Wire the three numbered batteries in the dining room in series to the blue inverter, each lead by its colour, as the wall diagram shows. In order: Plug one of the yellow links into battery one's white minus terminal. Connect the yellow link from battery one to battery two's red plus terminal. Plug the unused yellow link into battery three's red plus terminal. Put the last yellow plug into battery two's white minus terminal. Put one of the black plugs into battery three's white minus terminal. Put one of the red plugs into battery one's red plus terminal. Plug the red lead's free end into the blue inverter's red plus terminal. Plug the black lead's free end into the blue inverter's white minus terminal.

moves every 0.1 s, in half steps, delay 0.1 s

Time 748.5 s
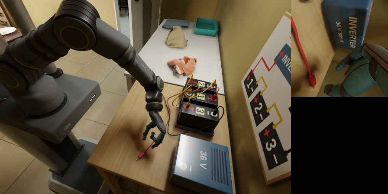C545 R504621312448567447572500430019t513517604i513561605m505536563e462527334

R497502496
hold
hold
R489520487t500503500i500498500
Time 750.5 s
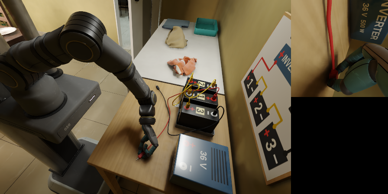C545 R498632306448567447571500430002t513528604i513550605m505536560e464532331

R501448498512500490500i502489496
R505414498522500480500t501512497i502488496m500500497
R513390498533498472500t501513496i502487495
R527382496542498463500t502515495i503485494
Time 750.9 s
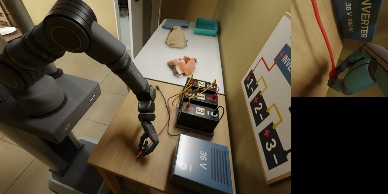C545 R499621306454576454571501430002t513529604i513549605m505537556e457520329

R540388497549498458500t502518493i503482492m500500498
R551398498551498455500t502521492i503480491m500500498
R557408499552498453500t503523490i502478489
R557418499552498453500t504519492i498480490m500501498
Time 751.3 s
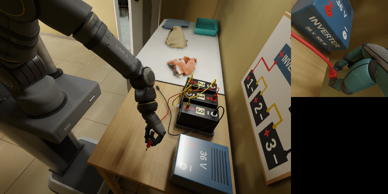C545 R507605306476594478573502431000t510531604i518548605m505537554e441505326

R559428500552498453500t506512496i498487494
R557442499554496454500t508511496i500488495
R558454497554496454500t508515495i500485494
R556466496552496453500t506518493i502483493
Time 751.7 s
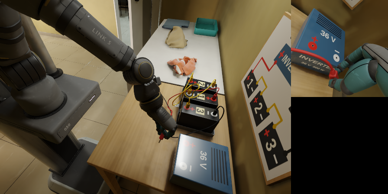C545 R516596307498600503574503433002t512529604i514549605m505538553e434502325

R556476496552498453500t504521491i504481491
R556488498553498451500t502523490i504478490
R556496498555498452500t502525488i505476488
R555510495552498453500
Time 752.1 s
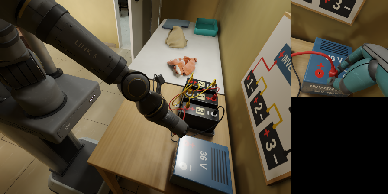C545 R526592308524592531576502435001t515529604i513549605m505538553e431502319

R551522493550498456500e524554425
R540532492538498466500t502524489e529552441
R528536494527498476500e529546459
R514526496514500487500t501521491i504478490
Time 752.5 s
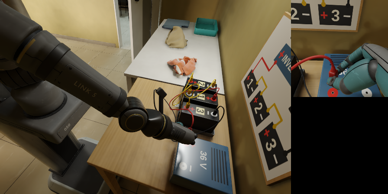C545 R535595308542574553577501436001t515530604i513549605m505538553e434510306

Rt500514495i502486494
Rt500510497i502489496
R500502500
hold
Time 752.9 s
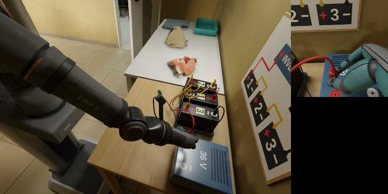C545 R536597307546570556577500436002t514529604i513549605m505538553e436513304

hold
hold
R501512498502500496500
R502526496504500493500
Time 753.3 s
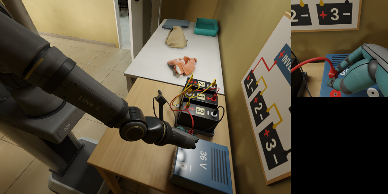C545 R536597308545570555577500436002t514529604i514549605m505538553e436513304

R502540496505500491500
R501542498
R501534498
R500524500501500498500
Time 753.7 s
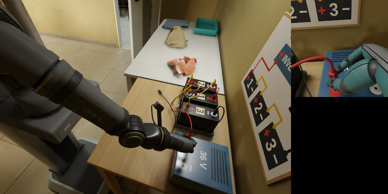C545 R536603307548567557577499436002t514529604i514549605m505538553e439517302

R500518500
R500516500
hold
hold
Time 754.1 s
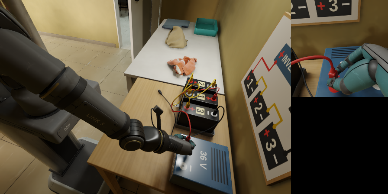C545 R537606307549566557577498436002t514529604i514549605m505538553e441519302

R500504500
Rt500515495i502486495
R500502500500500500500t500517493i502484493
Rt501520492i503481492
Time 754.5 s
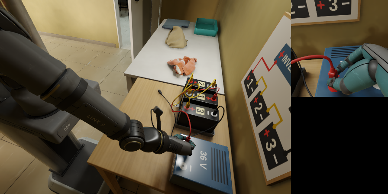C545 R537607307549566557577498436002t514529604i514549605m505538553e441519302

Rt501522491i504479490
R500502500t502524489i505477488
R500504500t503531484i506470483
R499512502498500499500t503532482i506469481
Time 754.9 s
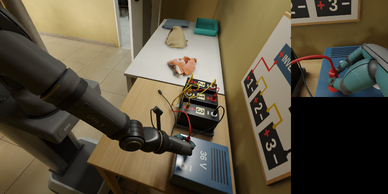C545 R537607307549566557577498436001t514529604i513549605m505538553e441519302

R496518503496500495500i507469481
R495526504t503532482
R495530502496500495500
R495530502495500497500
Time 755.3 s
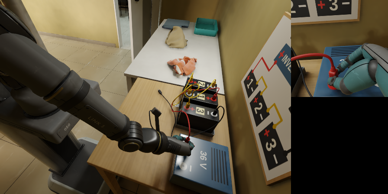C545 R536608307551566556577495436000t515530604i514549605m505538553e442520302

R495532502496500498500
R497532505
R501524507
R503508504502500505500
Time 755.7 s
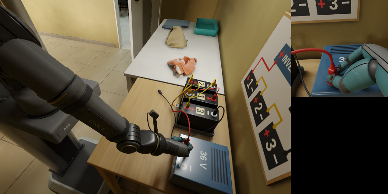C545 R536611307553565554577491436000t519532603i513550605m505538553e444522302

R502500501502500508500
R503496499506500510500
R504496500506500510500
R503496499
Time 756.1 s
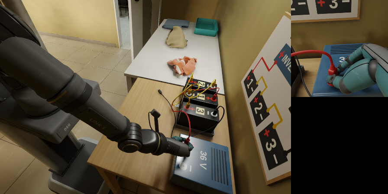C545 R536610307550566555577495436000t517531603i513550605m505538553e443521302

R503498499
Rt502530484i507469482
Rt501524489i505475488
Rt502527486i506472485
Rt501526487i505475487
Rt500512496i502489496
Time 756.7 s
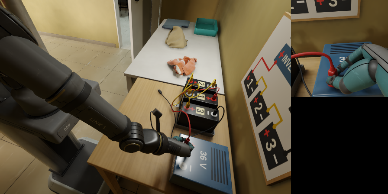C545 R536610307549567556577497436001t517530604i513549605m505538553e443521302

R501498498t499500500i500501500
R499496497t500499500i500501500
R497496496t500499500i500502500
R490490493t500499499i500502500
R482484488t500497499i500505500
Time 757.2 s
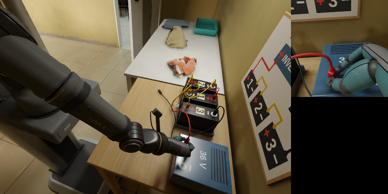C545 R536609307549567556577498436005t516527605i513551605m505538553e442521302

R465470481500498500500t498489500i499510500m500500502
R447460481500496500500t497490500m500499506
R424456503500488500500m500500505
R406458536497478501500t498497500i500502500m500500505
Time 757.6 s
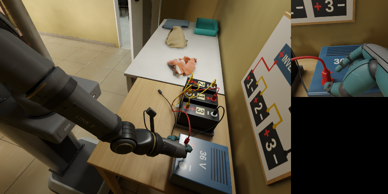C545 R530605305548567557578497437017t515518604i512560605m505537556e438517301

R396466572497468501500m500500502
R397474597496462503500m500500502
R410488618496454503500m500500502
R430500633496448503500
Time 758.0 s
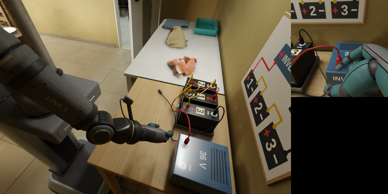C545 R514599316538568562587497450020t513517604i513561605m505537559e428508305

R457516645495444502500m500500502
R483528652494440503500
R503536656494440503500
R515542655494440503500m500500501
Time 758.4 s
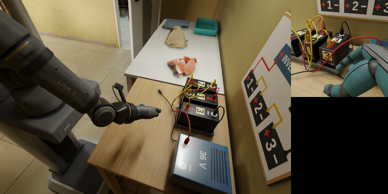C545 R507602339517571569598497479020t513517604i513561605m505537561e428506308

R520544651495442502500m500500501
R523546648495444502500
R526548638495448502500
R530552627495454502500
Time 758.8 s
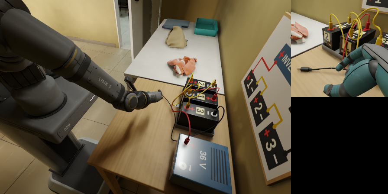C545 R509609364493573568599498512020t513517604i513561605m505537562e441514308

R533554613495462502500
R538554599496468500500
R534548581497476501500
R528540562497482501500
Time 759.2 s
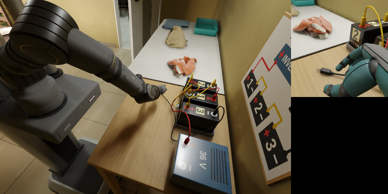C545 R515618382478575563594500534020t513517604i513561605m505537562e455524315

R518526539
R510514519498494499500
R503504506
hold
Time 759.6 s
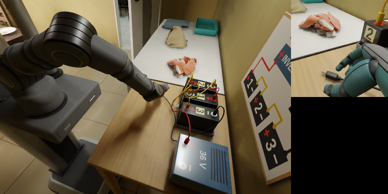C545 R518622389474575560592500540020t513517604i513561605m505537562e461530322

hold
R517520516t499503500i500497500
R531542532t500508499i501491499
R530554537t500501500i500498500
R520552526t501507499i501493499
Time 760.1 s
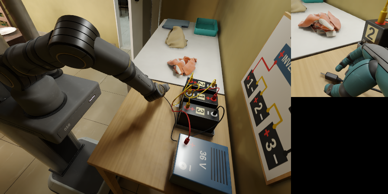C545 R519625391474575560592500540016t513519604i513559605m505537562e463533324

R507534513t500499501i500503501
hold
hold
Ri499502500
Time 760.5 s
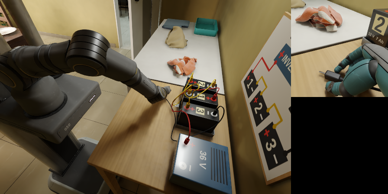C545 R522632394474575560592500540014t513521604i513558606m505537562e467540327

Rt499498500
hold
Rt499505500i500494500
hold
Ri500493500
Rt499505500i500493500
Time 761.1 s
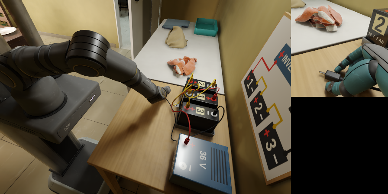C545 R522632394474575560592500540011t513523605i513555606m505537562e467540326

Rt499505500i500493500
Rt500505500i501493500
Ri501494499
Rt500506498i501492497
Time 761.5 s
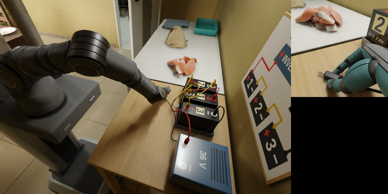C545 R522632394474575560592500540004t513527605i513550607m505537562e467540326

Rt500511496i502488495m500500498
Rt501515494i503485493m500500497
Rt500511496i502490496
Rt500508498i501494498m500500497
